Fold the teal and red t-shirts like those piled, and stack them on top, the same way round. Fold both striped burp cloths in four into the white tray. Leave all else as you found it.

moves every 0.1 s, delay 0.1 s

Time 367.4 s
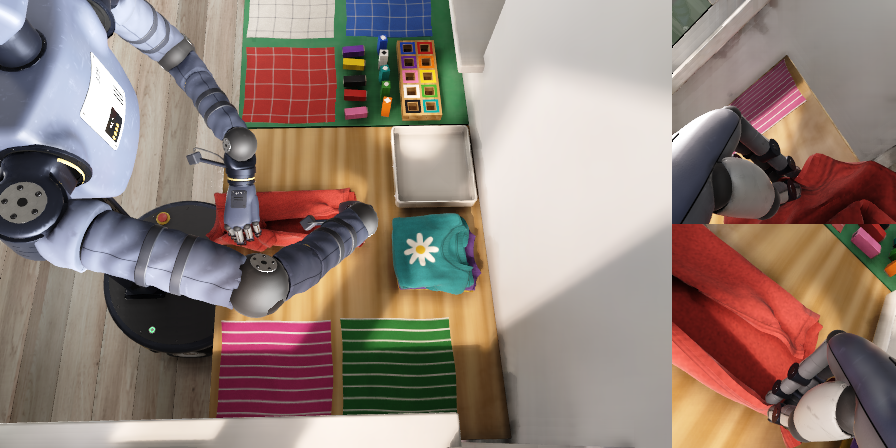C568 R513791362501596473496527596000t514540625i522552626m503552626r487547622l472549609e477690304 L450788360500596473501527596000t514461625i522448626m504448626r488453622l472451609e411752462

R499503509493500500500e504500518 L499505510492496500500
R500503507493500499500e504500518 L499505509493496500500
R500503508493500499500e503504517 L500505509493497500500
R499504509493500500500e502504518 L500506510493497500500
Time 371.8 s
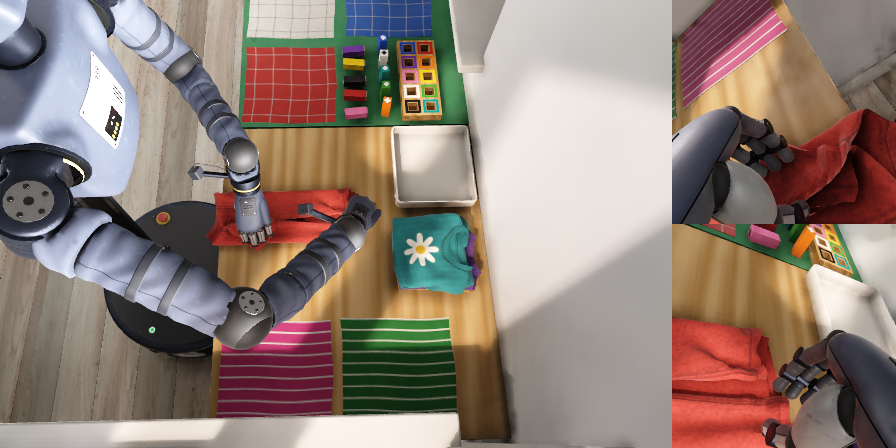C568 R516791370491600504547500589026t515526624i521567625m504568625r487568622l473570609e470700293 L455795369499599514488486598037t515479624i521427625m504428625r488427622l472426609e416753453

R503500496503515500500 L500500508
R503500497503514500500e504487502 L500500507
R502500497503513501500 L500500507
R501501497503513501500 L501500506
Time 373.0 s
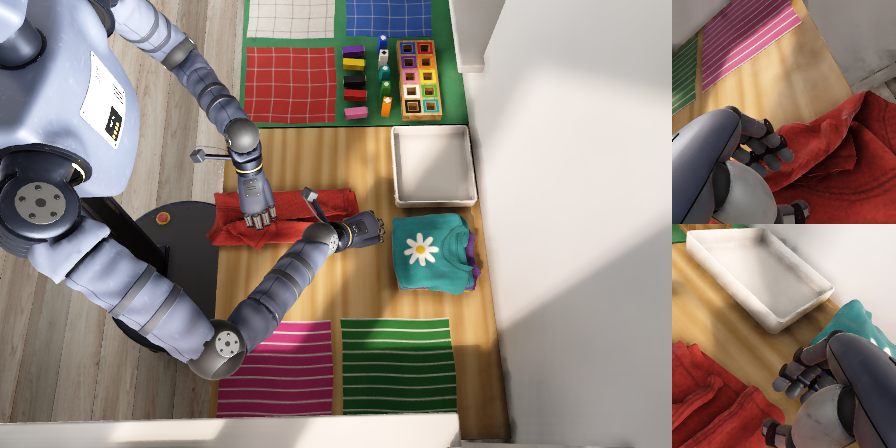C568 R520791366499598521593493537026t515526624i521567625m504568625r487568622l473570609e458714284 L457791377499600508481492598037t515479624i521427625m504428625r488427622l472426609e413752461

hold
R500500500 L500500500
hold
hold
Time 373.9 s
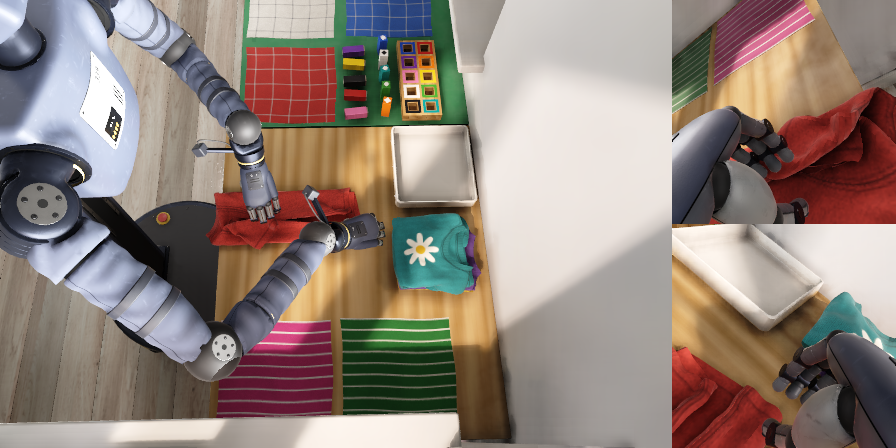C568 R520791365500598522594493532026t515526624i521567625m504568625r487568622l473570609e456716284 L460789381498600506476494597034t515477624i521427625m504429625r488429622l472427609e412751464

L519496530497489501500t500493499i500503500m500502500
L520496526497487501500t500503500m500501500
L521497522497486501500
L522498517497486502500
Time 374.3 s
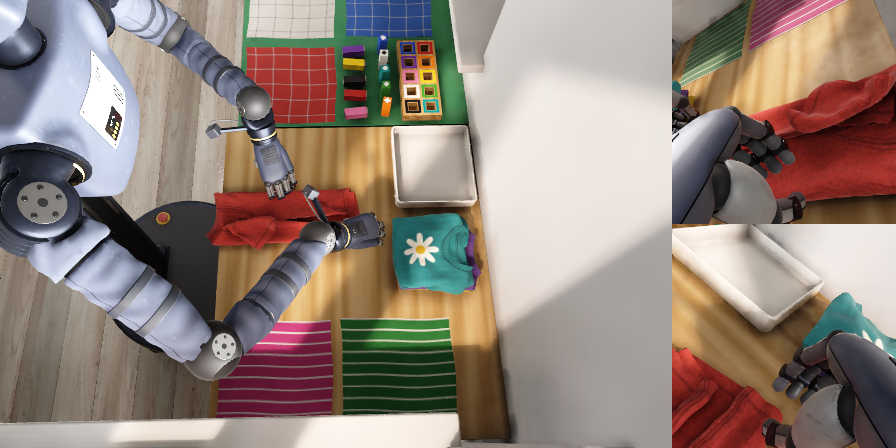C568 R520791365500598522594493533026t515526624i521567625m504568625r487568622l473570609e456716284 L468787393496600500459498591028t515473624i521431625m504430625r488430622l472428609e409748473

L523499514497486502500
L525499509497484501500
L525501506497483501500
L525501503497482501500e499508484
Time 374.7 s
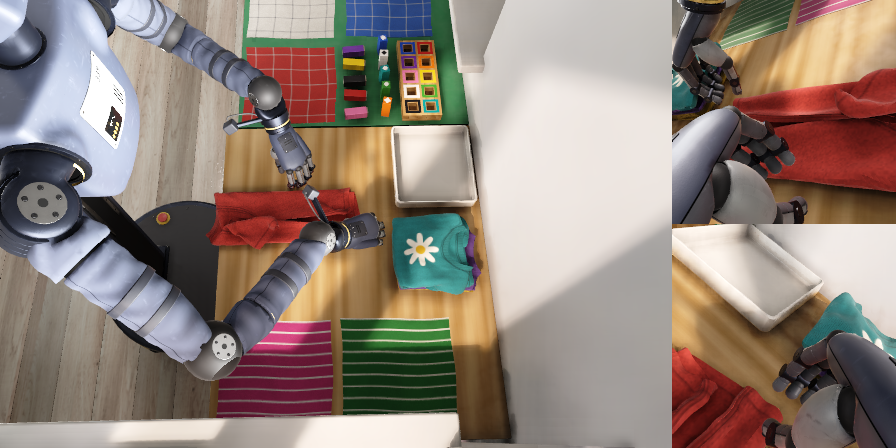C568 R520791365500598522594493533026t515526624i521567625m504568625r487568622l473570609e456716284 L478787398494600494439501579030t515476624i521431625m504430625r488430622l472428609e408748473

L525502503498482501500
L525502502497482500500
L525502502497482500500
L524503502497482500500
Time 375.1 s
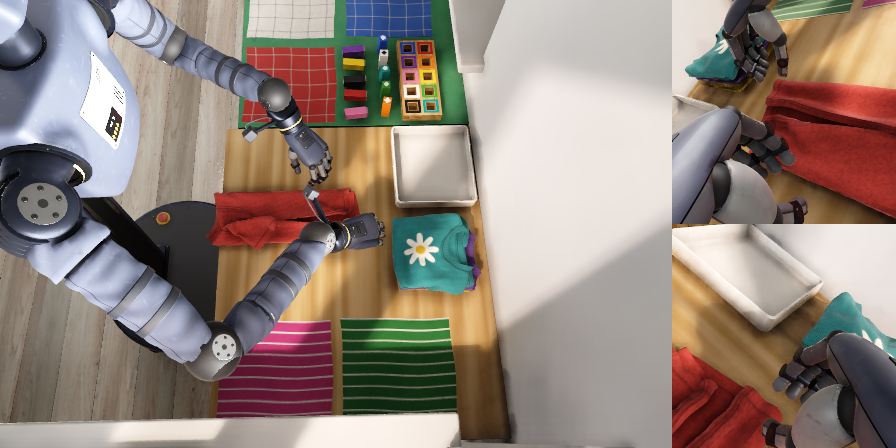C568 R520791365500598522594493533026t515526624i521567625m504568625r487568622l473570609e456717284 L489788399495599488420503560030t515476624i521431625m504430625r488430622l472428609e408751466

L525502502497482500500
L524503502497484500500
L524504501498485499500
R500502501500498500500 L522504499498487499500
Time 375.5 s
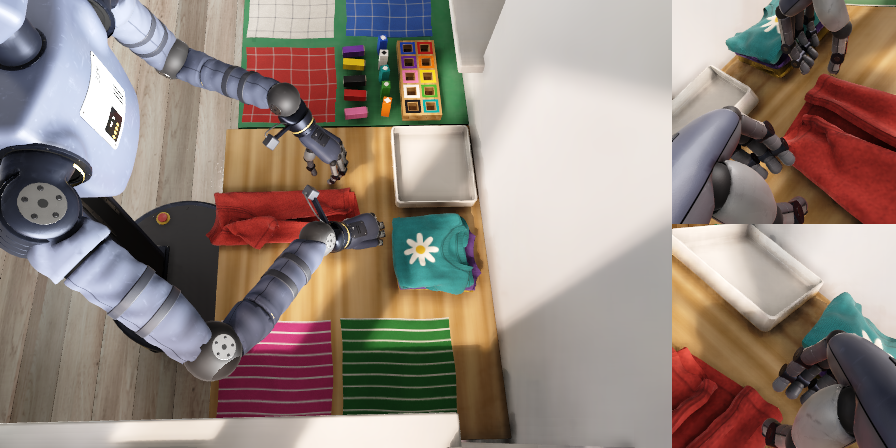C568 R520791365500598522594493533026t515526624i521567625m504568625r487568622l473570609e456717284 L500789400498598482408505538030t515476624i521431625m504430625r488430622l472428609e409754458

R500503501500496500500 L520504497498489499500e510500488
R500503500500496500500 L519504495499491499500e513498495
R500503500500496500500 L517505494499492499500e514497497
R499503501501496500500 L516505492499493499500e515496497
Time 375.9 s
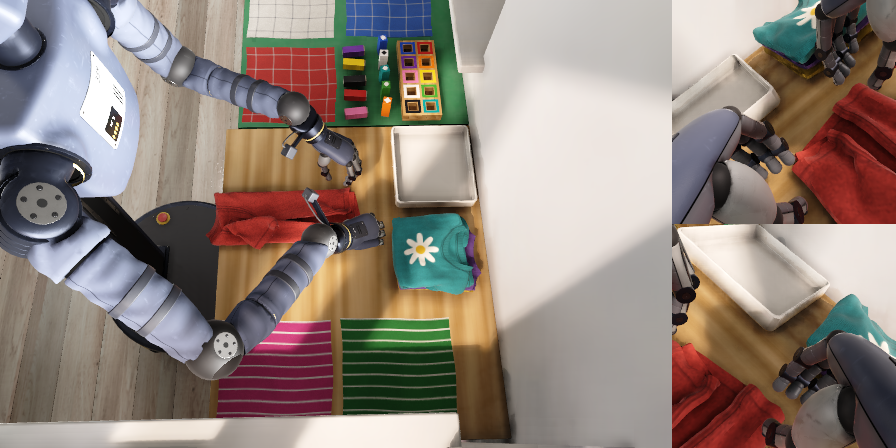C568 R520792365499598522593493537026t515526624i521567625m504568625r487568622l473570609e457716284 L509791398502598480403506523030t515476624i521431625m504430625r488430622l472428609e414754453

R500503501500496500500 L514505490499494499500e515496497
R499504501500496500500 L513505488499495499500e516496498
R500503500500497500500 L511506489e515495498
R500502500500498500500 L507504493e509497499
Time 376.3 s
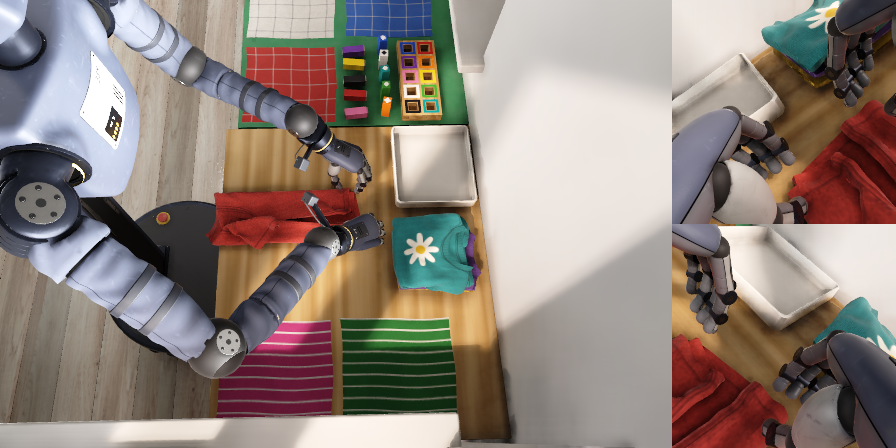C568 R520794366498598522590492543026t515526624i521567625m504568625r487568622l473570609e458715284 L515793394504598479401508515030t515476624i521431625m504430625r488430622l472428609e420752452

L502501497500499500500e503499500
hold
L499499501
hold
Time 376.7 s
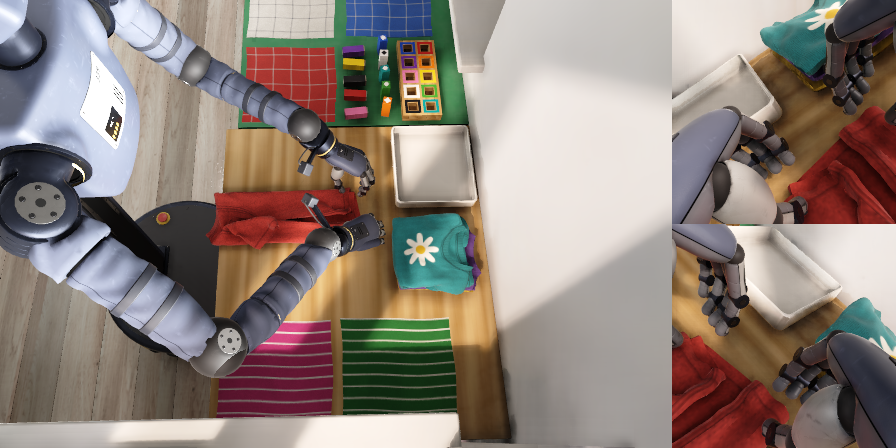C568 R520794366498598522590492544026t515526624i521567625m504568625r487568622l473570609e459714285 L516794393505598479401508514030t515476624i521431625m504430625r488430622l472428609e423751452

R500503501 L500504500500500501500
R501507501500500501500 L500507500e504497504
R502509501499500502500 L499508500500500502500e506496507
R502508500499500502500 L499509501500500502500e506497506
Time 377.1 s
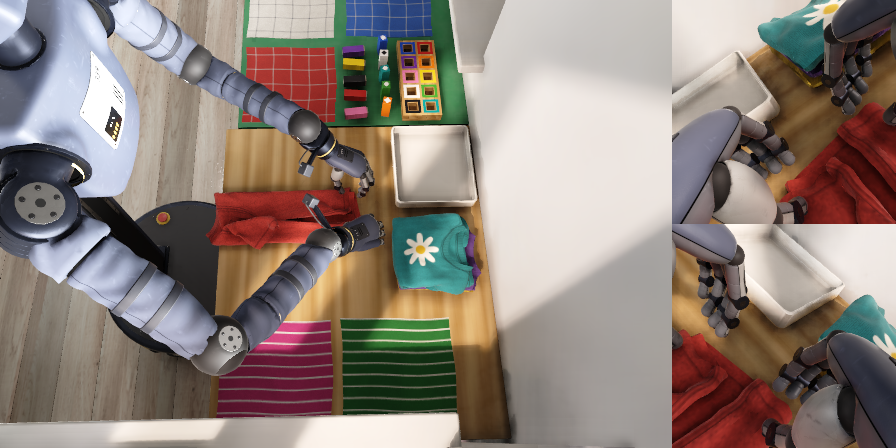C568 R521796366497598522590493544026t515526624i521567625m504568625r487568622l473570609e459715286 L516796393504598479401507514030t515476624i521431625m504430625r488430622l472428609e423751452

R501508500499500502500 L500508500500500502500
R501507501 L500507500
R501505500499500501500 L499505500500500501500
L499502500
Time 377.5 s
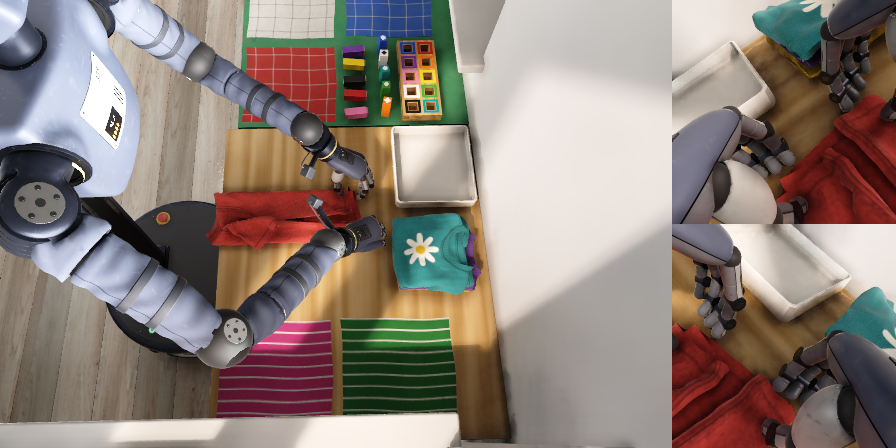C568 R521799366494598521590496544026t515526624i521567625m504568625r487568622l473570609e461715288 L516799393501598479401504514030t515476624i521431625m504430625r488430622l472428609e425750453

hold
Rt500500501
Rt500503500i500496500m500496500r500496500l500496500 Lt500497500i500503500m500504500r500505500l500505500
Rt500504500i500495500r500495500l500495500 L499501500m500505500
R499502499t500505500i500495500m500496500r500495500l500495500 Lt500497500i500504500m500505500r500506500l500505500
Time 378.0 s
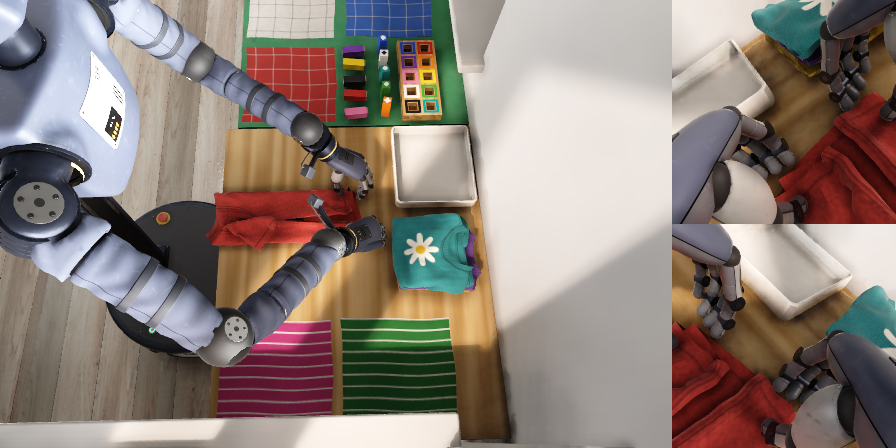C568 R521799366494598520590497544024t515527624i521566625m504567625r487567622l472569609e461714289 L515799393501598479401504514029t515475624i521432625m504431625r488432622l472429609e425750453

R498501499i500495500m500496500r500495500l500494500 L499501500t500497500i500504500m500505500r500506500l500505500
Rt499504500i500495500m500496500r500495500l500494500 L498501500m500505500r500506500l500505500
R499502499t499505500i500494500m500495500r500495500l500494500 Lt500497500i500504500m500505500r500506500l500505500
R498502499t500505500i500494500m500495500r500495500l500494500 L498500501t500497500i500504500m500505500r500506500l501505500
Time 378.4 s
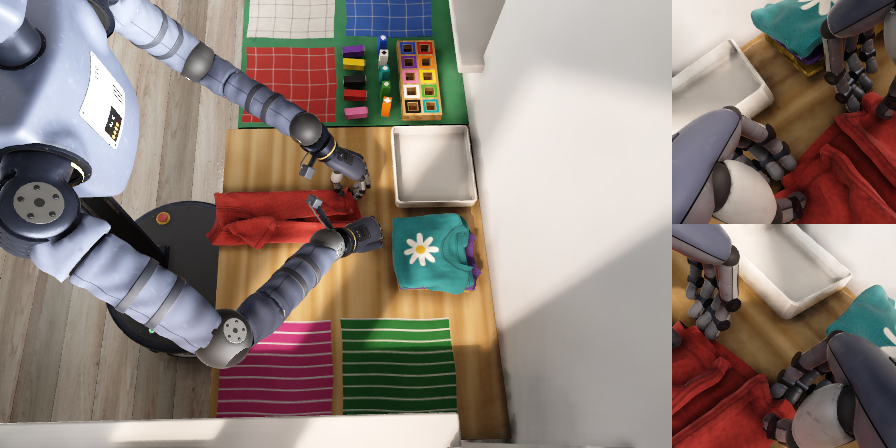C568 R521799366494598520590497544014t515531625i521559626m504561625r487560622l472561609e461714288 L515799393501598479401504514019t515471624i521437625m504438625r488440622l472436609e425750454

Rt500505500i500494500m500495500r500495500l500494500 Lt500497500i500504500m500505500r500506500l501505500
R498502499t500506499i500493499m500495500r500494500l500494500 L499501500t500497500i500504500m500505500r500506500l500505500
R498502499t499506500i500493499m500495500r500494500l500494500 L499501500t499497501i500504501m500505500r500506500l500504500
R498502499t499506500i500494499m500494500r500494500 L498500500t499496500i500504500m500505499r500506499l500504500
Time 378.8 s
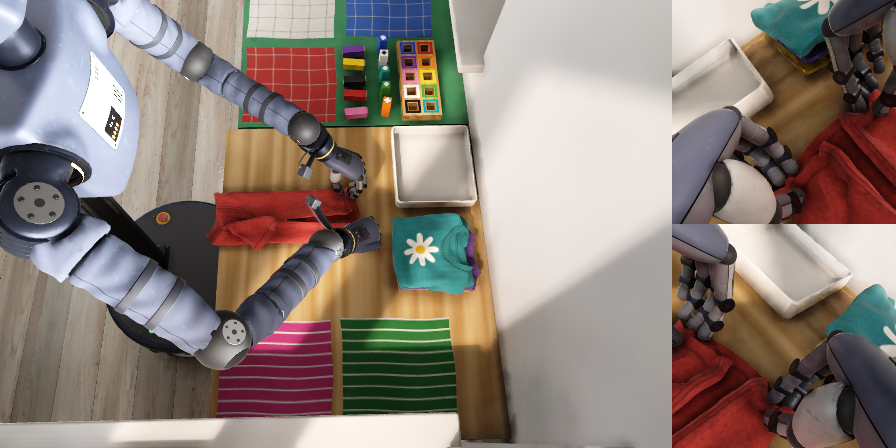C568 R520799366494598520590497544004t516535625i521553626m504556626r487553622l472553610e460715288 L514799393501598479401504514010t516468624i521441625m504444625r487447622l473442609e424750454

R498502499t499502499m500494499 L498501501t500495500i500506500m500506500l500505500
R498502499m500493499 Lt500494500i500506500m500505500l500505500
Rt500512497i499495498m500496498 L499501500i500506499m500505500l500505500
Rt501525492i499490496m501495497 Lt500493499i500507498
